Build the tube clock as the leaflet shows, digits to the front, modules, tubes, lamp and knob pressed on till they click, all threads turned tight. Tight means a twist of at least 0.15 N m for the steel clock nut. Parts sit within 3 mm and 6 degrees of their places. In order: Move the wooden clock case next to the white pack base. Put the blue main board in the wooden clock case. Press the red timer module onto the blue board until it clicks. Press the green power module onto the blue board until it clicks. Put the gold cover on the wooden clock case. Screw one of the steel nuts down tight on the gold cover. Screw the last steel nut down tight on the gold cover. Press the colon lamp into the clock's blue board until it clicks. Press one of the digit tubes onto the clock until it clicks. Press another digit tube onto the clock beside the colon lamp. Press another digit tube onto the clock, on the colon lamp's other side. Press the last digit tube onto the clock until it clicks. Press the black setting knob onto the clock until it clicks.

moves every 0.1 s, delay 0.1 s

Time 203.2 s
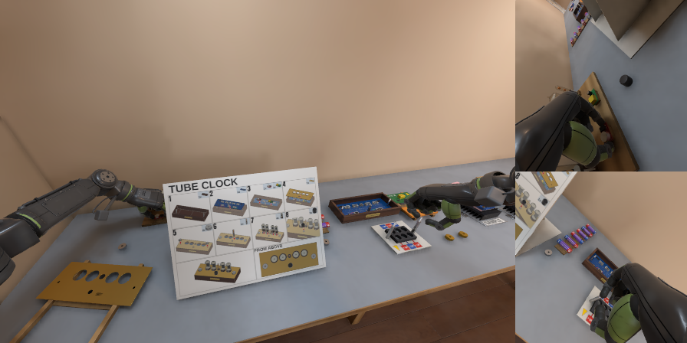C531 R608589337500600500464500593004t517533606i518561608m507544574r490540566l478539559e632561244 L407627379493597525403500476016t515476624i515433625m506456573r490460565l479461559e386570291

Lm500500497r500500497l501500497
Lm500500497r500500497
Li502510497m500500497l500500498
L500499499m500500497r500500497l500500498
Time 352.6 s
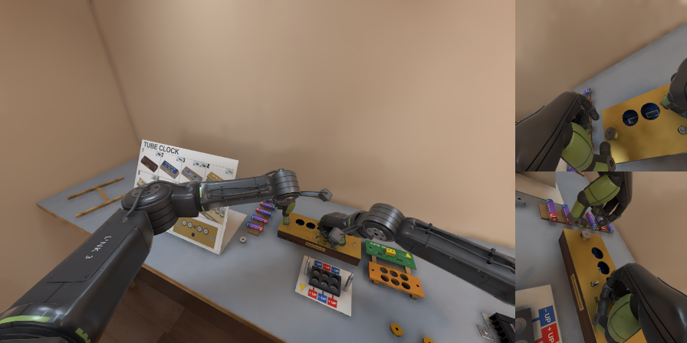C531 R557623349498600504467496594000t518540601i520555602m506544572r490541564l478540558e619574269 L526614367499600500485500401023t517480607i516426608m506456574r490460566l479461559e448566324

L501504501500489501500i500502500
L500503501500492500500t500501500m500500499r501500500
L500502500t500498499i500504498m500500497r501500498l500500499
Lt500500499i500501500m500500499r501500500l501500500
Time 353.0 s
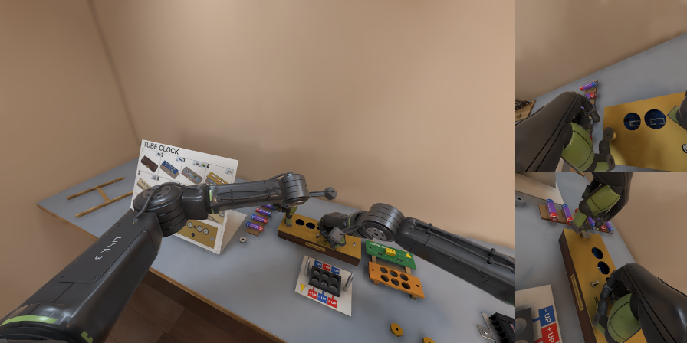C531 R557623349498600504467496594000t518540601i520555602m506544572r490541564l478540558e619574269 L525616367499600500503500400019t517477606i517430608m506456575r490460566l478461559e452567324

Lt500497499i500503499m500500498r500500499l500500499
Lt500500501i499498501m500500502r500500501l500500501
Ll500500501
Li500498501
L500501501t501500500i500501500
L499507501500499500500t500499500i500501500
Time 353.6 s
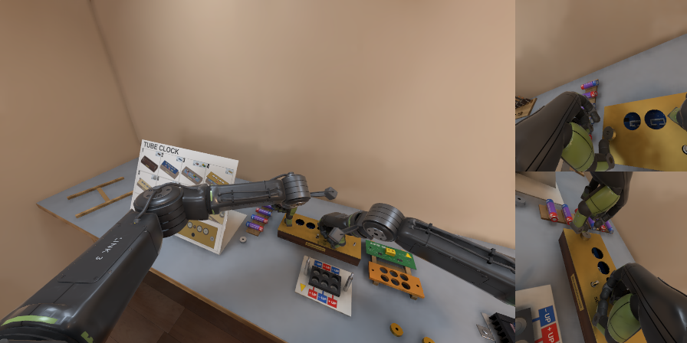C531 R557623349498600504467496594000t518540601i520555602m506544572r490541564l478540558e619574269 L526616367499600500504500400017t517476607i517431608m506456575r490460566l479461560e452567324

L499514501t500499500
L500515501t500499500
L500512501
L500507501
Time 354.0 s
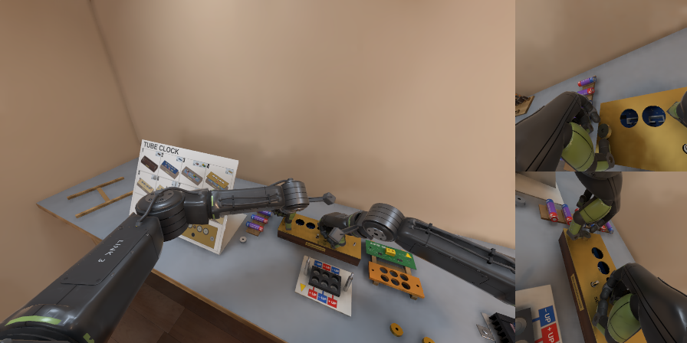C531 R557623349498600504467496594000t518540601i520555602m506544572r490541564l478540558e619574269 L525621367499600500505501400016t517475607i517431608m506456575r490460566l479461560e452570323

L500503501
hold
L501500501499500500500
hold
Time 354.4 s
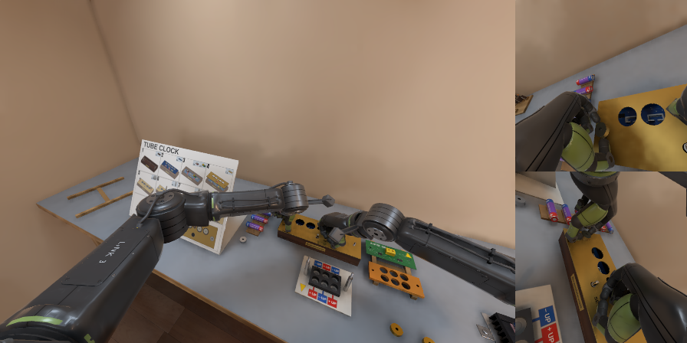C531 R557623349498600504467496594000t518540601i520555602m506544572r490541564l478540558e619574269 L525622367499600500505500400016t517475607i517431608m506456575r490460566l479461560e452571323

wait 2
L500501500
L500502500
L500503501
L500503501
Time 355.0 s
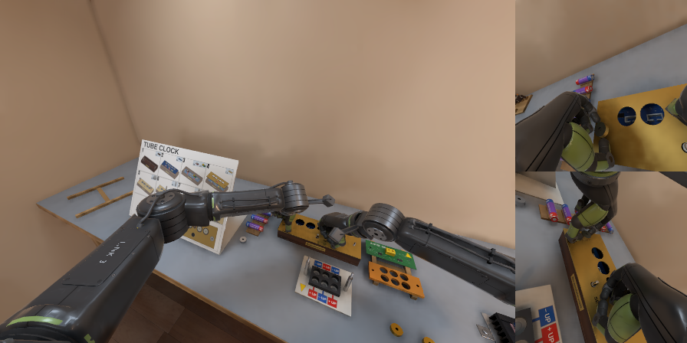C531 R557623349498600504467496594000t518540601i520555602m506544572r490541564l478540558e619574269 L525622367499600500505500400016t517475607i517431608m506456575r490460566l479461560e452571323

hold
L500500501
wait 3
Li500499500
hold
Lt501495500i501505500
L501500501501500499500i500505500
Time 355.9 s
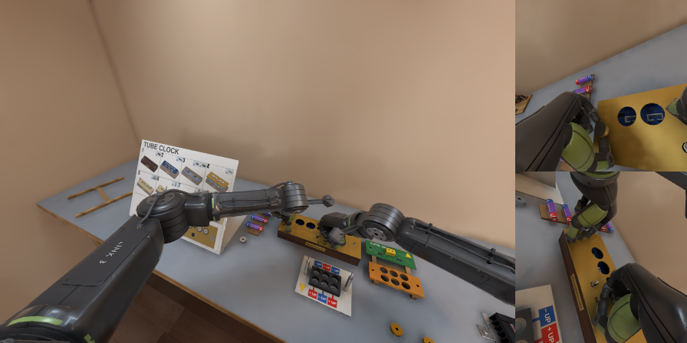C531 R557623349498600504467496594000t518540601i520555602m506544572r490541564l478540558e619574269 L525623367499600500505500400016t517474607i517431608m506456575r490460566l479461560e452571323

Li500505500
Lt500498500i500505500
Lt500503500i501505500
Li501505500
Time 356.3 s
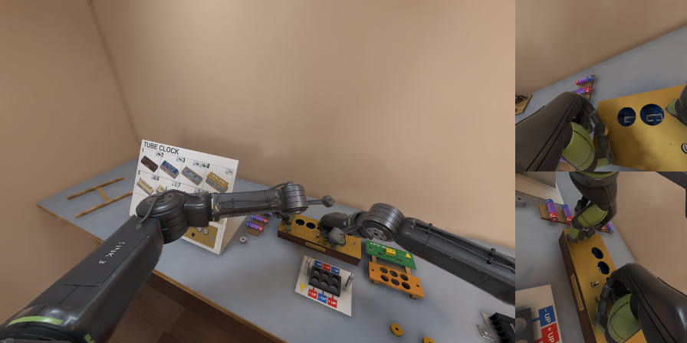C531 R557623349498600504467496594000t518540601i520555602m506544572r490541564l478540558e619574269 L525622367500600501505501400009t518470607i518437608m506456575r490460566l479461560e452572323

Lt500500499i500501499m500500499
Lt500496498i500503498m500500497r500500498l500500498
L500501500500503500500t500493498i501505497r500500497l501500497
L500500500500507500500m500500497
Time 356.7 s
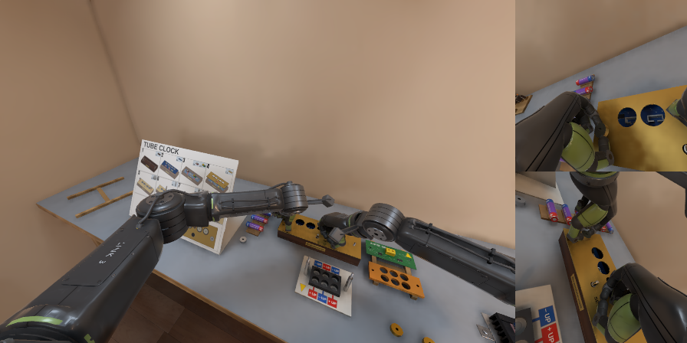C531 R557623349498600504467496594000t518540601i520555602m506544572r490541564l478540558e619574269 L525622367500600501505501400009t518472606i518439608m506456574r490460566l479461559e452571323

L500500501500509500500t500494498i501507497m500500497r500500497l501499497
L501500501500510500500m500500497r500500497
L500500501500508500500m500500497l500500498
Lm500500497r500500497l500500498
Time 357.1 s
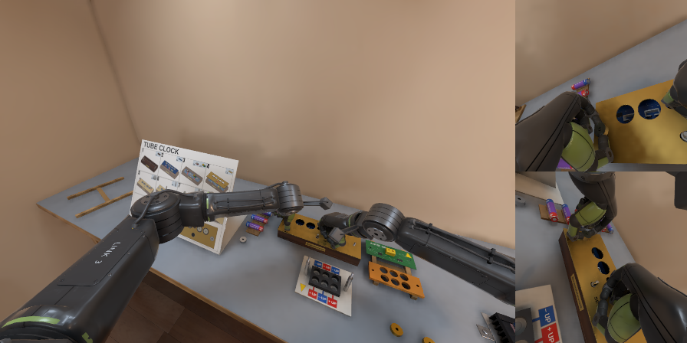C531 R557623349498600504467496594000t518540601i520555602m506544572r490541564l478540558e619574269 L525623367500600501492501400007t518469606i518439608m506456570r491460562l479460556e449572323

hold
Lm500500497r499500497l500499498
hold
L501500501499504501500t499490495i502512494m500499498r499499499
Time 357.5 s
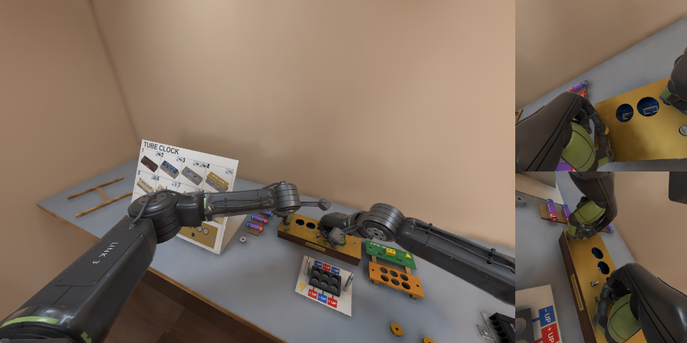C531 R557623349498600504467496594000t518540601i520555602m506544572r490541564l478540558e619574269 L525622367500600501489501401007t519469606i518439608m506456566r490460558l479460553e448572323

L501500502499509501500t500484492i504518490r500498499l500499499
L501500502499512500500t500482490i504519488m500499499
L501500501500512500500t500480489i504520488m500499499l500499499
L501500501500509500500r500499499
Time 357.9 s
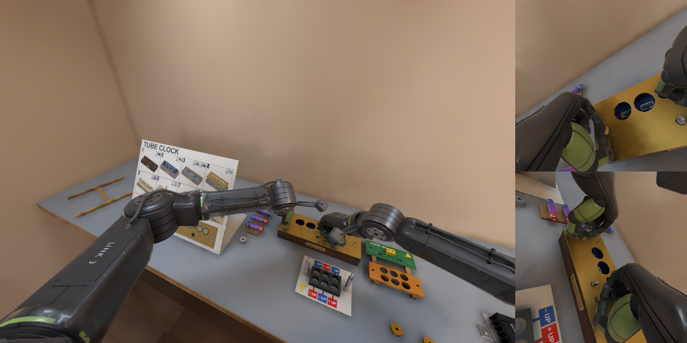C531 R557623349498600504467496594000t518540601i520555602m506544572r490541564l478540558e619574269 L525623367499600500476500403007t519469606i518440607m506455564r490458557l478458552e446571323

L501500501500505500500m500500499l500500499
Lr500499499
Lt504483491i503517489
hold
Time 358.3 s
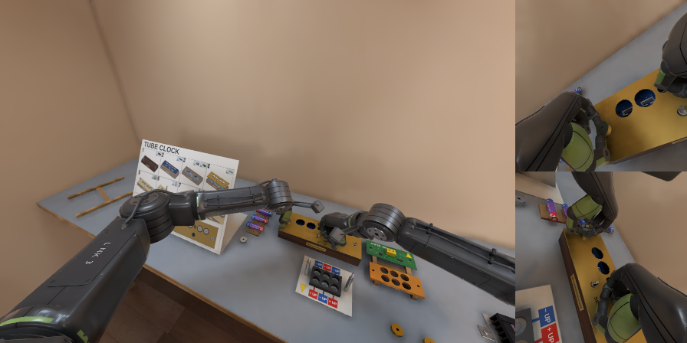C531 R558623349498600504467496594000t518540601i520555602m506544572r490541564l478540558e619574269 L525623368499600501471500404003t515466605i519442607m506455563r490457556l478458551e444572323

hold
L501500501500500500500
hold
Lt505483490i503516490
Lt505487493i503513493
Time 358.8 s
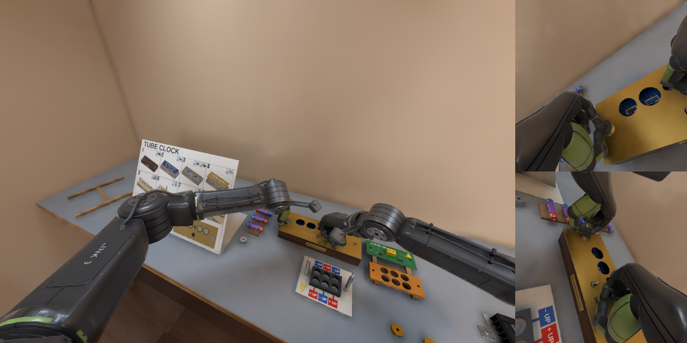C531 R558623349498600504467496594000t518539601i520554602m506544572r490541564l478540558e619574268 L523623369499600501471500404000t515459603i520448604m506455563r490457556l478458551e444572322

L507498496
Lt504491495i502509495m500500501r500500501l500500501
Lt503501500i500497500m500501505r500500503
Lt502513503i498485502m500501509r500502508l501503505
Lt502515502i498482502m500501506r500502505l501502505
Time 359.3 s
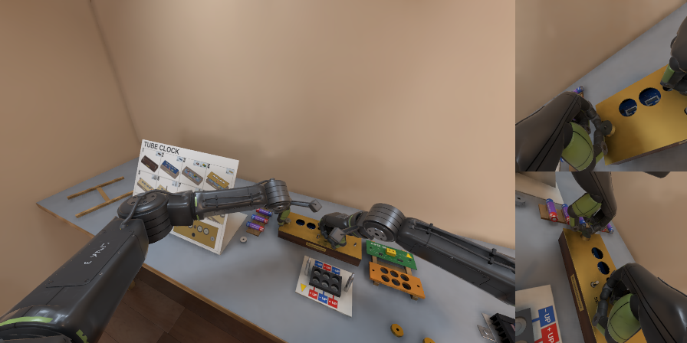C531 R558623349498600504467496594000t518539601i520554602m506544572r490541564l478540558e619574269 L523623369499600501471500404000t515459604i519448606m506455564r490457557l478458552e444572322

Lt503518503i498482502
Lt504513501i499493500m500500504r500500502l500500502
R502524494 Lt501504500l500500502
Lt500499500i500502500
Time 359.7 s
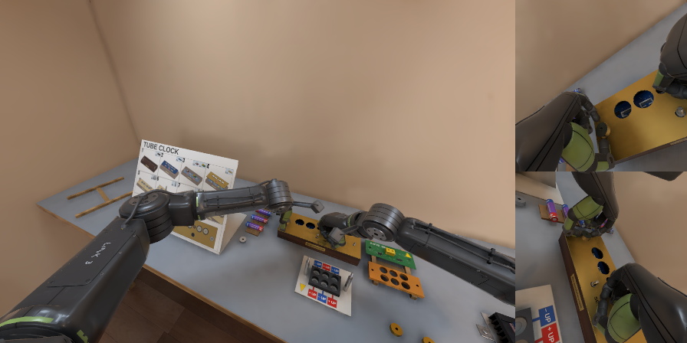C531 R557623349498600504467495594000t518540601i520555602m506544572r490541564l478540558e619574269 L525623368499600501470500404020t517478607i517429608m506457571r490459563l478460556e444572323

Lt499496499r500500502l500500502
hold
L503500499499497500500
L507500496499492499500l501500501
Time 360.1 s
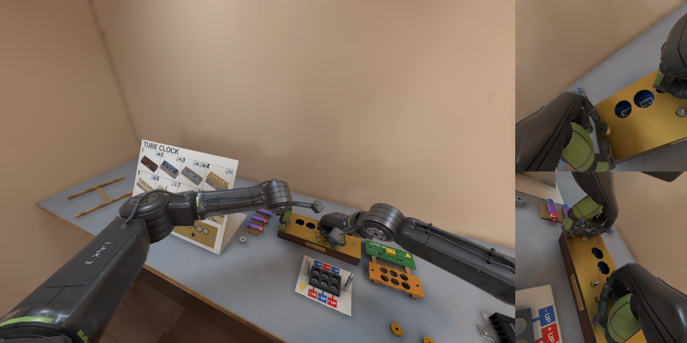C531 R557623349498600504467496594000t518540601i520555602m506544572r490541564l478540558e619574269 L525623368499600501471500404018t517476606i517431608m506456574r490459565l478461559e444572323

L507500496500487500500
L503501498500483500500
L500501500499481500500
L500501501499482500500
